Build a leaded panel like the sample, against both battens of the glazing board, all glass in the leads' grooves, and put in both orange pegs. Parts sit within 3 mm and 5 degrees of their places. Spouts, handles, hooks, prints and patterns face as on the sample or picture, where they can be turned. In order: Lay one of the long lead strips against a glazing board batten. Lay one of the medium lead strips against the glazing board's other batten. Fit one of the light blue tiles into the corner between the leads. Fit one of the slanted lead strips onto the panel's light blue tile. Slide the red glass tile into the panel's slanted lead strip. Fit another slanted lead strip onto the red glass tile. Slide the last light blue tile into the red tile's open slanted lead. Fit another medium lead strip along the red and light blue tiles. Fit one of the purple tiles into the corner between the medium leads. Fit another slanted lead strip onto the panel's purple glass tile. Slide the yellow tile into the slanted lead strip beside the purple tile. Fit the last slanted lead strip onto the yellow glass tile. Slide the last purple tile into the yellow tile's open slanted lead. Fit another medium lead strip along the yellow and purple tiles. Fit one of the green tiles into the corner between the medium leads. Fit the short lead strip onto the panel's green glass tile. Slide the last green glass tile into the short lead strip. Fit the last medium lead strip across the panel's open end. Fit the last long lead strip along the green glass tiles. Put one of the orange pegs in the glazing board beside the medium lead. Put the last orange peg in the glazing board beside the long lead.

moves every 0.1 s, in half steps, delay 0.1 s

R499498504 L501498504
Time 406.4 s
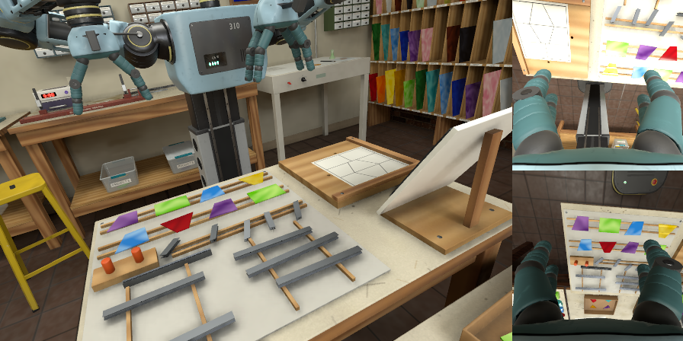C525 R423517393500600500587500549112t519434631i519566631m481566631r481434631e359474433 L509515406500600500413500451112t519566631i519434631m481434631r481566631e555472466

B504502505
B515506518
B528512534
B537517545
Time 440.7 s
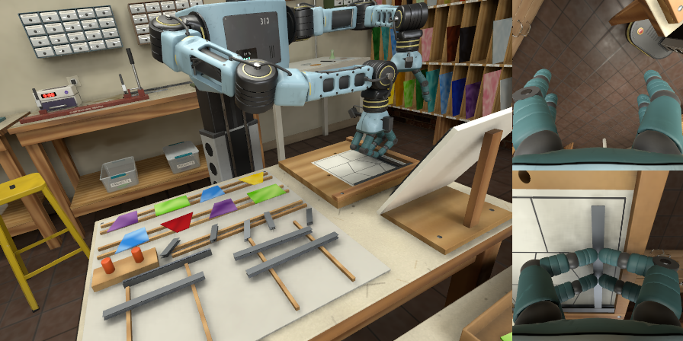C525 R569583428500600500590500543000t519492609i519509609m481509609r481492609e494523408 L606555471500600500406499535112t519566631i519434631m481434631r481566631e598494547

Rt500501499i500498499m500499499r500501499
Rt500499500i500501500m500501500r500499500
Rt500497500i500503500m500503500r500497500
Rt500495500i500505500m500505500r500495500
Rt500486500i500513500m500513500r500487500
Rt500488500i500511500m500511500
hold
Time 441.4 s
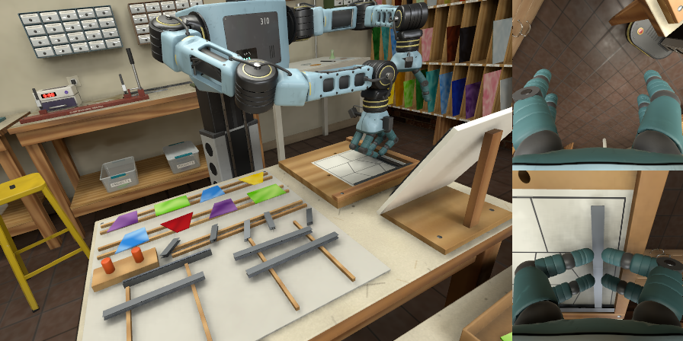C525 R569583428500600500590500543011t519486609i519514609m481514609r481487609e494523408 L606555471500600500406500535112t519566631i519434631m481434631r481566631e598494547

hold
hold
hold
R498500500501500496500
R498502498504500493500
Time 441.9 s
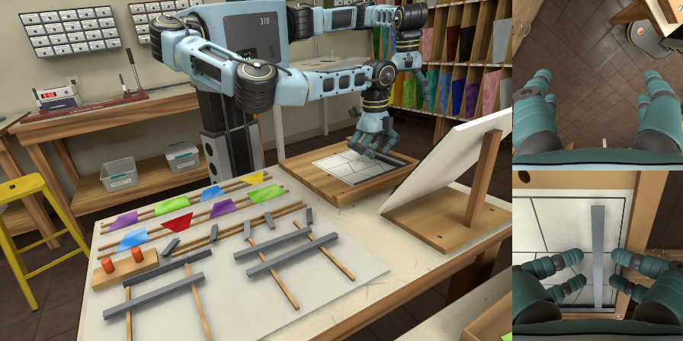C525 R569583428500600500590500543028t519478609i519522609m481522609r481478609e494523408 L606555471500600500406499535112t519566631i519434631m481434631r481566631e598494547

R501500494507500487500
R502498490510502482500
R504494489511502476500
R504492489512502472500
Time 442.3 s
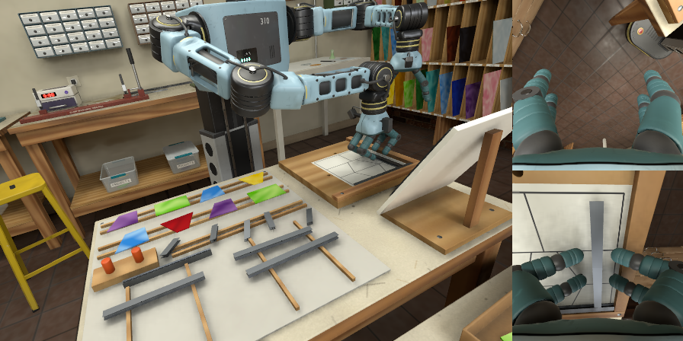C525 R569584427507600503590492542028t519478609i519522609m481522609r481478609e492524406 L606555471500600500406499535112t519566631i519434631m481434631r481566631e598494547

R506492491512500472500
R509494494511500478500
R518496502507500485500
R529498510
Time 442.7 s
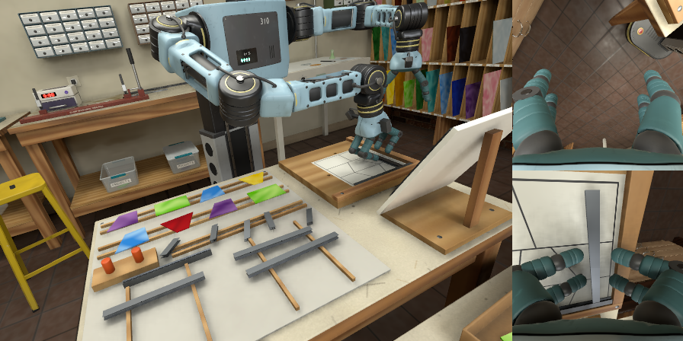C525 R571583426520598509589478541028t519478609i519522609m481522609r481478609e486527401 L606555471500600500406499535112t519566631i519434631m481434631r481566631e598494547

R533500517
R531498517
R524498513500500498500
R518498510
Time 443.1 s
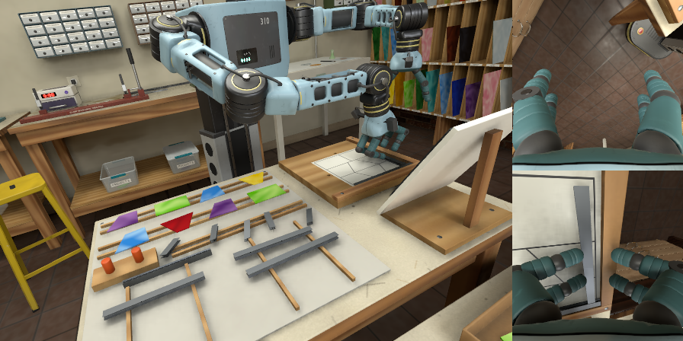C525 R577583428523597510588475541028t519478609i519522609m481522609r481478609e489526404 L606555471500600500406499535112t519566631i519434631m481434631r481566631e598494547

R513498507
hold
R494496499
R483494494
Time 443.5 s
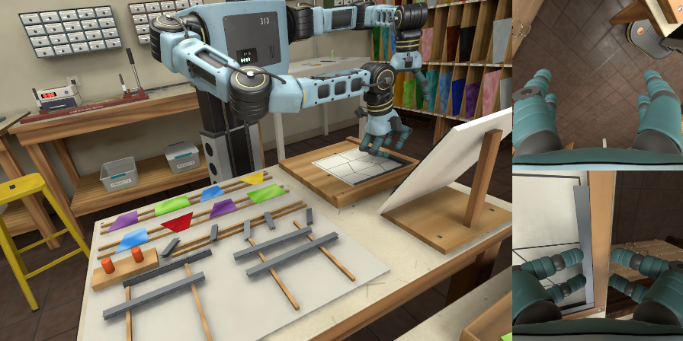C525 R579582428523597510588474541028t519478609i519522609m481522609r481478609e491526406 L606555471500600500406500535112t519566631i519434631m481434631r481566631e598494547

R479488494
R481480492
R487480495
hold
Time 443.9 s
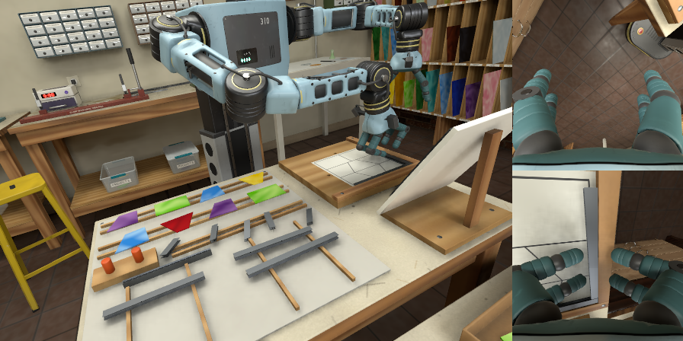C525 R577581428524597510588474541028t519478609i519522609m481522609r481478609e489526404 L606555471500600500406499535112t519566631i519434631m481434631r481566631e598494547

hold
hold
R498498502
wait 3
R498496502 L498496502
R498484500e502480500 L498484502e500486500
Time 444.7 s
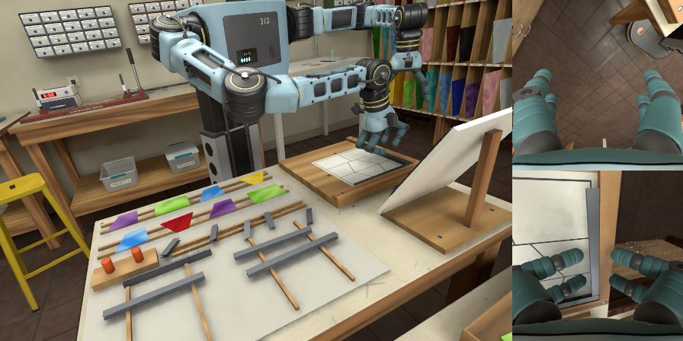C525 R576580427523597510588474541028t519478609i519522609m481522609r481478609e488526403 L606555471500600500406500535112t519566631i519434631m481434631r481566631e598494547

R498466500e502462500 L496466501e500468500
R496448499e502446500 L496448499e500450500
R496438501e502438500 L496436499e500440498
R496434501e502436500 L498432500e500438498
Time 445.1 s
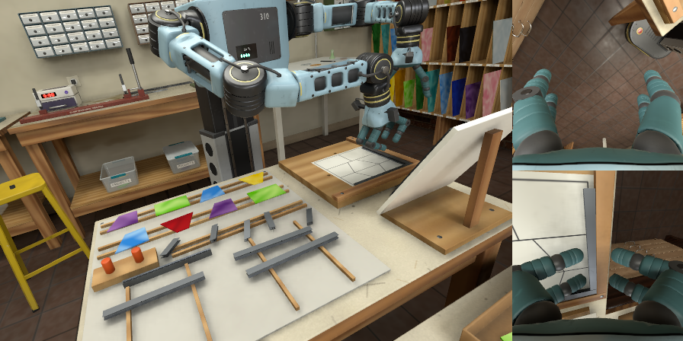C525 R576576427524597510588474541028t519478609i519522609m481522609r481478609e488521403 L606552471500600500406499535112t519566631i519434631m481434631r481566631e598490547

R496438501e504438503 L498438502e500438498
R498454502e502450502 L498454502e500450500
hold
R498488500
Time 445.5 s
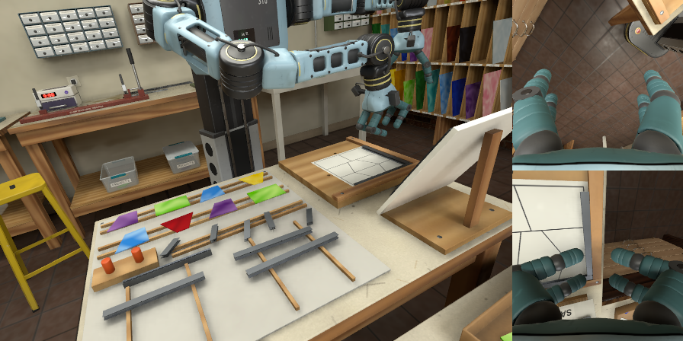C525 R576566427524597510588474541028t519478609i519522609m481522609r481478609e488512403 L606541471500600500406500535112t519566631i519434631m481434631r481566631e598481547

R496494499 L498494500
hold
L496496499
hold
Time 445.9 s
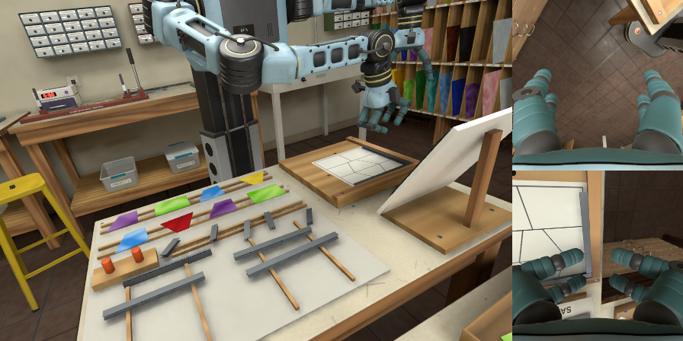C525 R576564427523597510588474541028t519478609i519522609m481522609r481478609e488510403 L606540471500600500406499535112t519566631i519434631m481434631r481566631e598479547

hold
R480500498500506502500t500494503i500506503m500506503r500494503
R460500494502514502500t500487509i500513509m500513509r500487509
R425502487501526504500
R394502478503538507500t500493505
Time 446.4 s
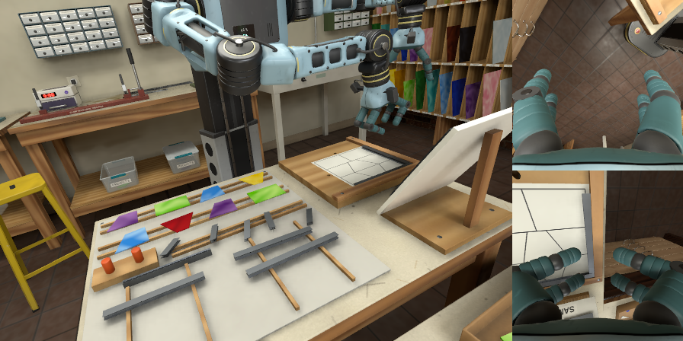C525 R575564427523597510588475539033t519475610i519524610m481524610r481476610e487511402 L606540471500600500406499535112t519566631i519434631m481434631r481566631e598479547

R361504472504550509500
R335508468504558511500
R321510466503564513500
R315512466505566513500
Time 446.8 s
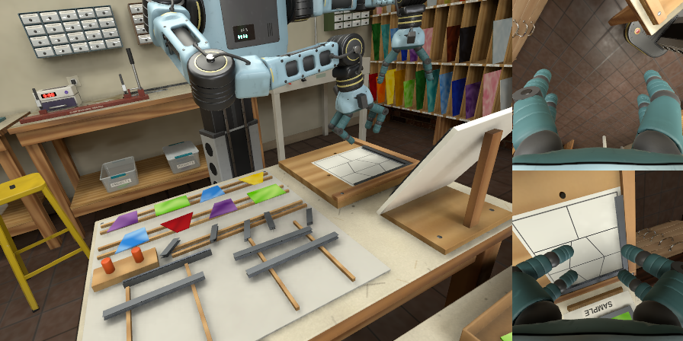C525 R559565424522597507595477519053t519466617i519534618m481534618r481466618e471515393 L606540471500600500406499535112t519566631i519434631m481434631r481566631e598479547

R313514466505568515500
R311516464505568515500e339494477
R313518464505570515500e337478487
R313520464505570515500
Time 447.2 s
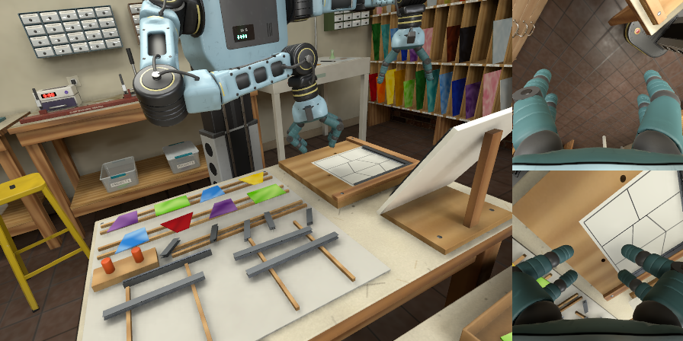C525 R530567418518598502597483484053t519465617i519535618m481535618r481465618e446518388 L606540471500600500406499535112t519566631i519434631m481434631r481566631e598479547

R313524464505568515500
R313526466505568515500
R315528464503568515500
R317530465503568515500
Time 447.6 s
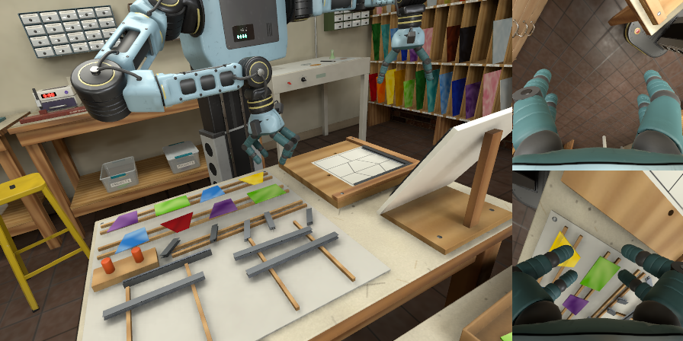C525 R501571413511599500585490448053t519465617i519535618m481535618r481465618e419511389 L606540471500600500406499535112t519566631i519434631m481434631r481566631e598479547

R333528468503562513500
R353524472503554513500
R388518479502542509500
R419512486503530507500
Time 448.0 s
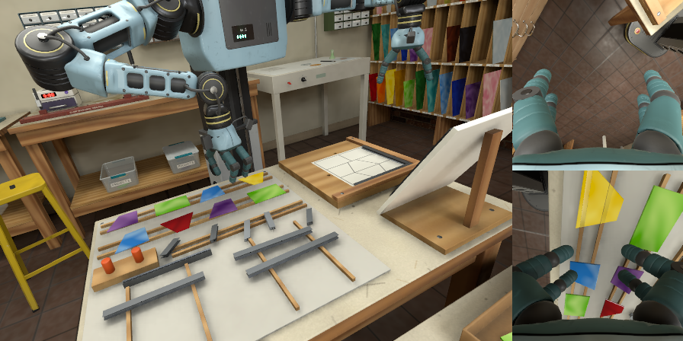C525 R470576407503600499559497419053t519465617i519535618m481535618r481465618e398493395 L606540471500600500406500535112t519566631i519434631m481434631r481566631e598479547

R453508492
hold
R490500498500502502500
hold
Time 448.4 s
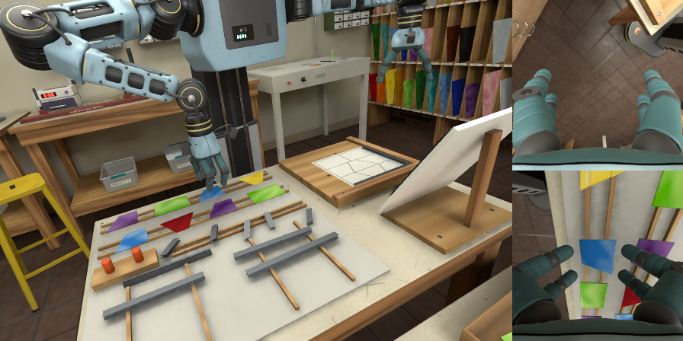C525 R460578405501600500548500412053t519465617i519535618m481535618r481465618e394485397 L606540471500600500406500535112t519566631i519434631m481434631r481566631e598479547

hold
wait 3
R500500502
R502500502
hold
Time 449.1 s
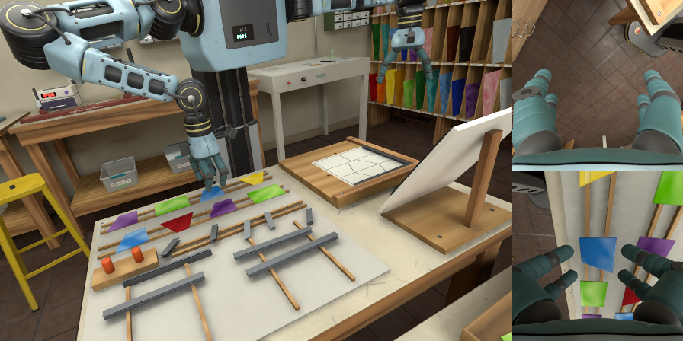C525 R460577405500600500548500412053t519465617i519535618m481535618r481465618e394485397 L606540471500600500406500535112t519566631i519434631m481434631r481566631e598479547

R500500502
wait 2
R498510502
R498520502500502500500
R498528502
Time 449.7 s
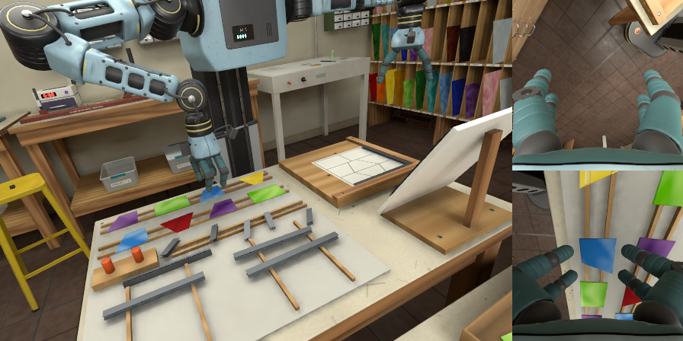C525 R460578405500600500548500412053t519465617i519535618m481535618r481465618e394485397 L606540471500600500406500535112t519566631i519434631m481434631r481566631e598479547

R498532502
R500534502
R500532502
R500526502
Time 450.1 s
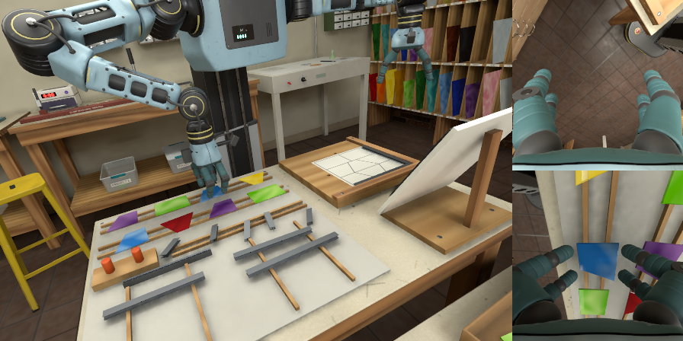C525 R460583405500600500547500412053t519465617i519535618m481535618r481465618e395488397 L606540471500600500406500535112t519566631i519434631m481434631r481566631e598479547

R498520502
hold
hold
hold
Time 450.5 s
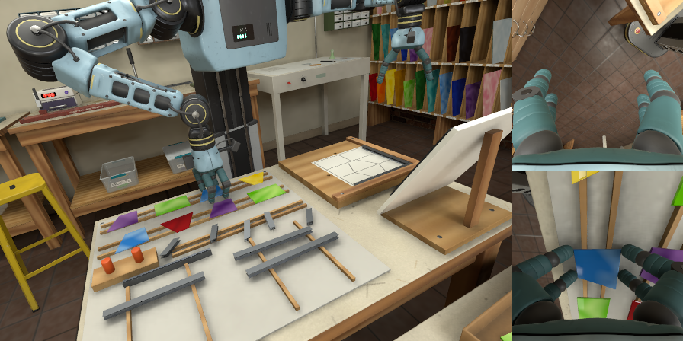C525 R460586405500600500547500412053t519465617i519535618m481535618r481465618e395491396 L606540471500600500406500535112t519566631i519434631m481434631r481566631e598479547

hold
Rt500501500i500498500m500498500r500502500
Rt500504499i500494499m500494499r500506499
Ri500493499m500493499
Ri500494498m500494498r500506498
Rt500503499
hold
Rm500495499
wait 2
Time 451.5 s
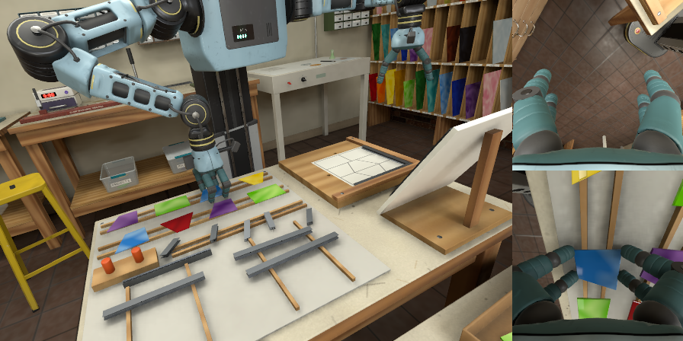C525 R460586405500600500547500412050t519467616i519533617m481533617r481467616e396491396 L606540471500600500406500535112t519566631i519434631m481434631r481566631e598479547

R498488502
R502470500
R518448502
R542434506
R584444511500502500500
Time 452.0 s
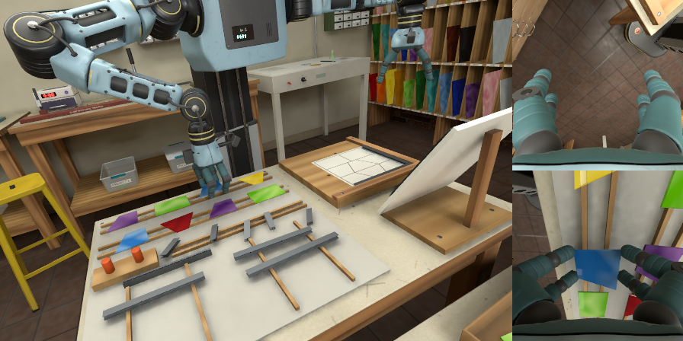C525 R461581405500600500547500412050t519467617i519533617m481533617r481467616e395489396 L606540471500600500406500535112t519566631i519434631m481434631r481566631e598479547

R622462515e579596465
R649478518500502500500
R663486519500502500500
R669488520498502500500
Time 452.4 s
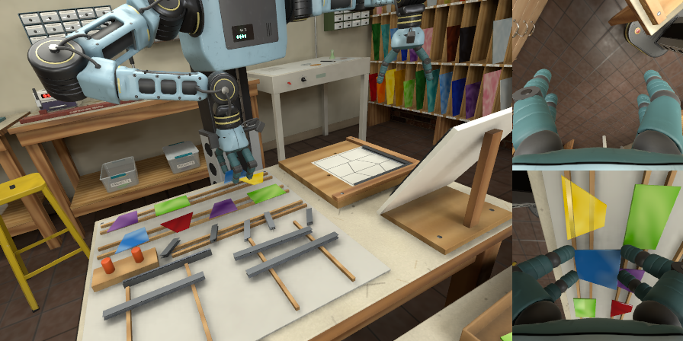C525 R480576407500600500546501411050t519467617i519533617m481533617r481467616e405501392 L606540471500600500406500535112t519566631i519434631m481434631r481566631e598479547

R671490523
R671492523498502498500
R671496523498504498500
R671500523e669534520
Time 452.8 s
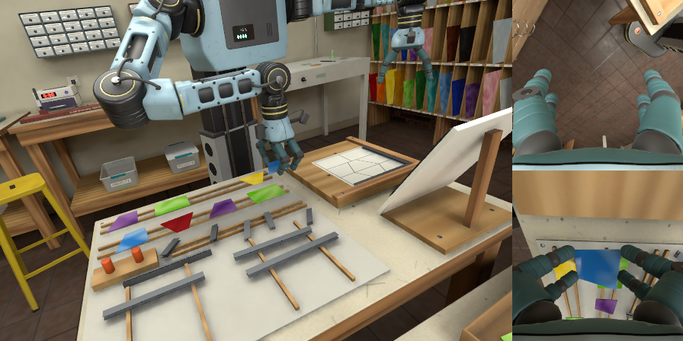C525 R507574410499600500545500411050t519467617i519533617m481533617r481467616e430518389 L606540471500600500406500535112t519566631i519434631m481434631r481566631e598479547

R669504522e668516528
R669508522500502498500
R669510520
R667512520499504496500
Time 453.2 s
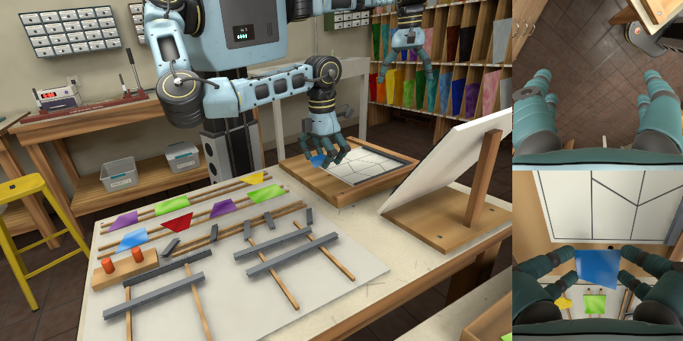C525 R535575412498600500544501410050t519467617i519533617m481533617r481467616e458522393 L606540471500600500406500535112t519566631i519434631m481434631r481566631e598479547

R662514519
R645514517
R623512515499502496500
R592508511
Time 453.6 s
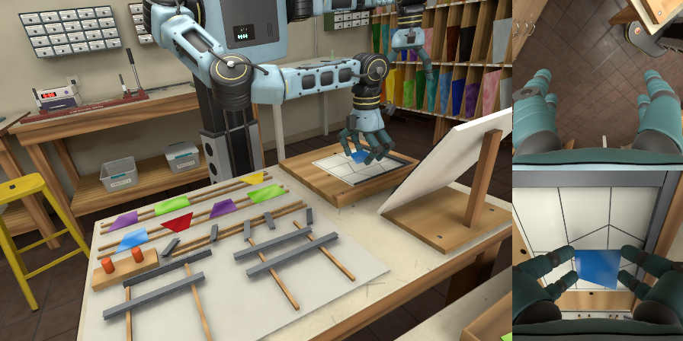C525 R560578415499600501542501409050t519467617i519533617m481533617r481467616e482518404 L606540471500600500406500535112t519566631i519434631m481434631r481566631e598479547

R564506507
R536504501
hold
hold
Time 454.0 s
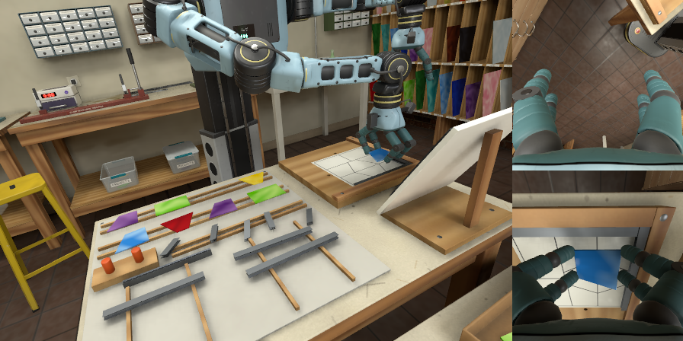C525 R571578417499600500542501409050t519467617i519533617m481533617r481467616e495513414 L606540471500600500406500535112t519566631i519434631m481434631r481566631e598479547

hold
hold
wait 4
R494498499
hold
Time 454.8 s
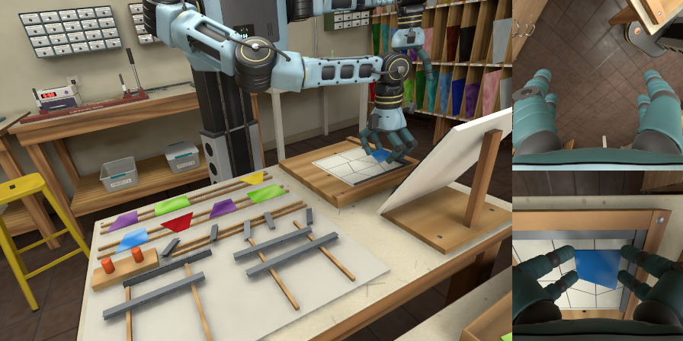C525 R572579416500600500542500409050t519467617i519533617m481533617r481467616e495512415 L606540471500600500406499535112t519566631i519434631m481434631r481566631e598479547

hold
hold
hold
R498510502
R497520504
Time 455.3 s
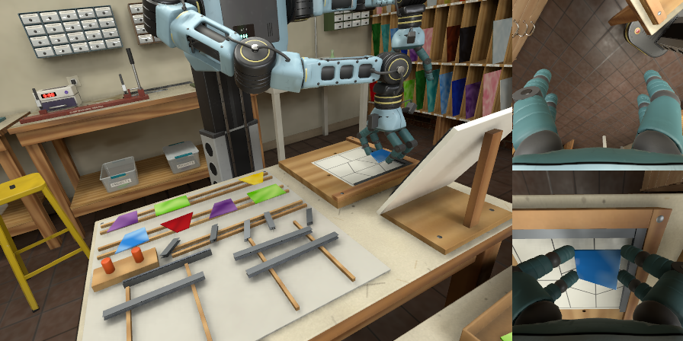C525 R571579416500600500542500409050t519467617i519533617m481533617r481467616e495513414 L606540471500600500406499535112t519566631i519434631m481434631r481566631e598479547

R495526503
R495524503
R496516501
hold
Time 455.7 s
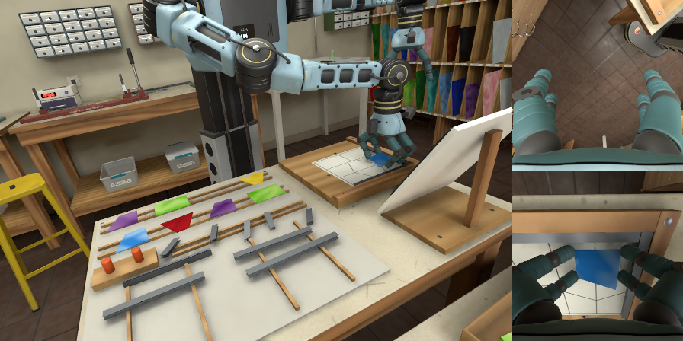C525 R571582416500600500541500409050t519467617i519533617m481533617r481467616e495513416 L606540471500600500406499535112t519566631i519434631m481434631r481566631e598479547

R496504499
hold
hold
R498498500
hold
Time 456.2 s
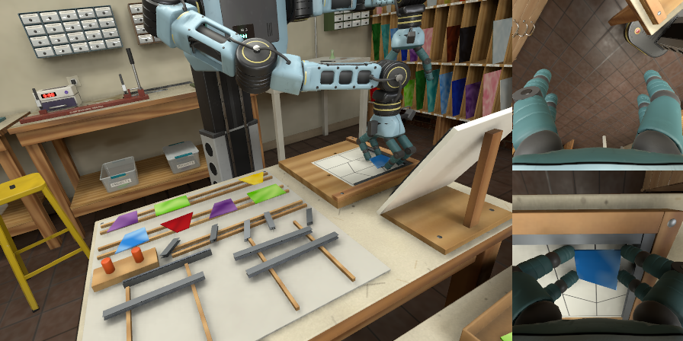C525 R571583417500600500542500409050t519467616i519533617m481533617r481467616e496513416 L606540471500600500406500535112t519566631i519434631m481434631r481566631e598479547

hold
hold
hold
hold
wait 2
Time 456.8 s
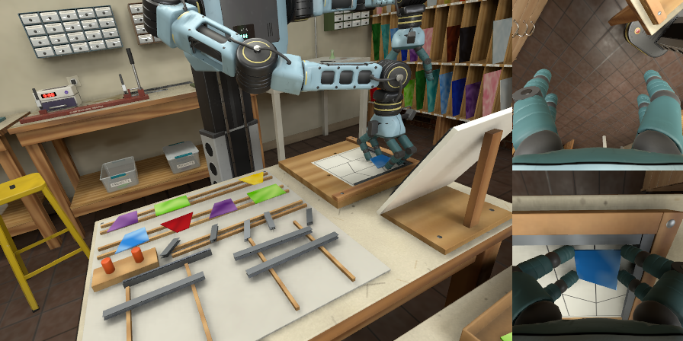C525 R572583416500600500542500409050t519467616i519533617m481533617r481467616e496513416 L606540471500600500406500535112t519566631i519434631m481434631r481566631e598479547

Ri500496500m500496500r500503500
Rt500501500i500499500m500499500r500501500
Rt500498502i500502502m500502502r500498502
Rt500497502i500503502m500503502r500497502
hold
R496502501496500499500t500498501
R496500501491500496500
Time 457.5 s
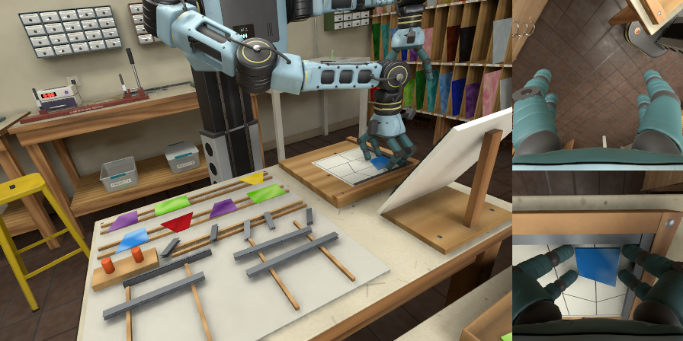C525 R572582416500600500542500409054t519465618i519535618m481535618r481465618e496513416 L606540471500600500406500535112t519566631i519434631m481434631r481566631e598479547

R494496501483500492500m500501501
R496492501478500489500t500498501r500498501
R496490499476500489500
R497490495478500489500t500498501
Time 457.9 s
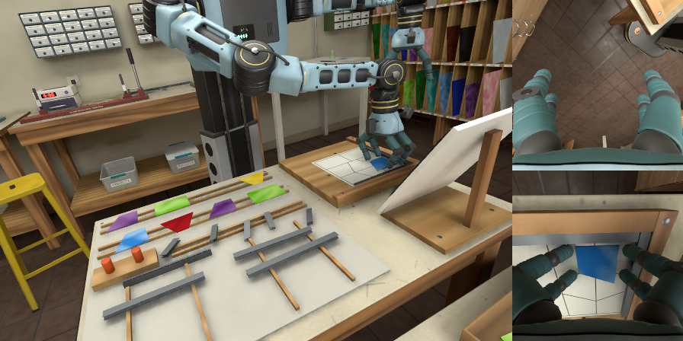C525 R571582416503600493541492409055t519465618i519536619m481536619r481465618e494515415 L606540471500600500406499535112t519566631i519434631m481434631r481566631e598479547

R504492482483500492500t500499501r500499501
R510494471
R515496464r500501500
R515498466
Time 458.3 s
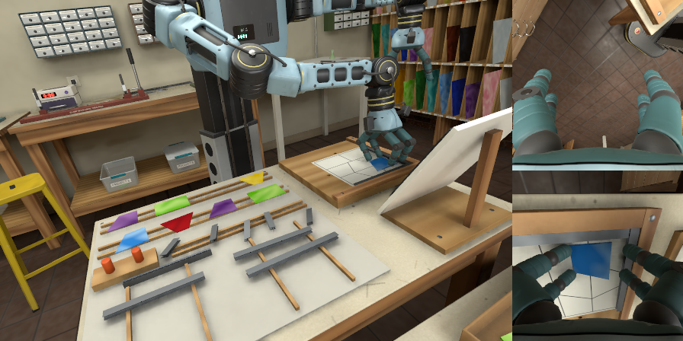C525 R572580414507598483541482411057t519463619i519536619m481536619r481463619e493515413 L606540471500600500406500535112t519566631i519434631m481434631r481566631e598479547

R512498472t500501500
R506500479
R503500486
R499498496
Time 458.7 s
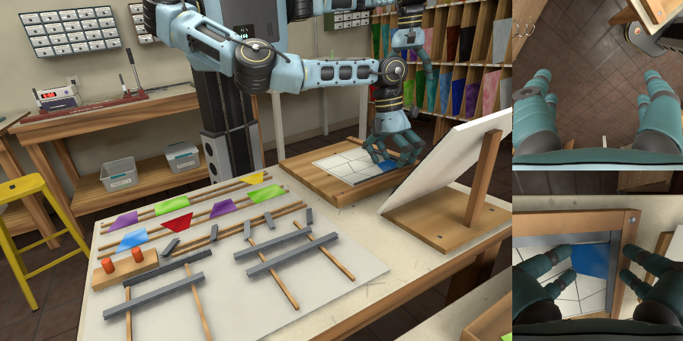C525 R575580409507598483541481411057t519463619i519536619m481536619r481464619e495513415 L606540471500600500406499535112t519566631i519434631m481434631r481566631e598479547

R493496507
R489494516t500501499
R488486518
R491478514
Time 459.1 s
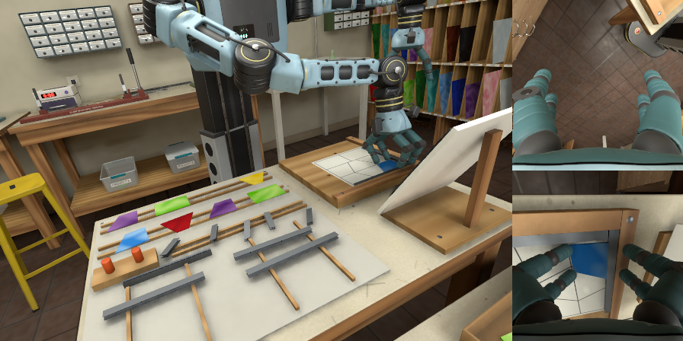C525 R575580409508598483541481411056t519464619i519536619m481536619r481464619e494513414 L606540471500600500406499535112t519566631i519434631m481434631r481566631e598479547

Rt500499500
R495488505r500499500
hold
hold
